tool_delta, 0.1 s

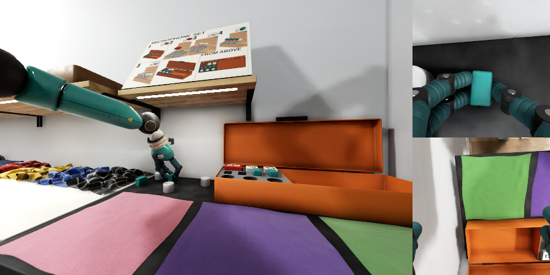R 386 -159 121, 0 100 0, -97 0 26, 126, tips 0 -75 146, 12 74 147, -12 74 147. L -140 152 565, 21 85 49, 92 0 -40, 18, tips 0 18 145, 12 -17 147, -12 -18 146. Base. Head 15 0. Camera 182, 0 0 100, 100 0 0

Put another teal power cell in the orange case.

R500500500 L500500500500500500485t500489496i500508497m500508497 B500500500 E500500
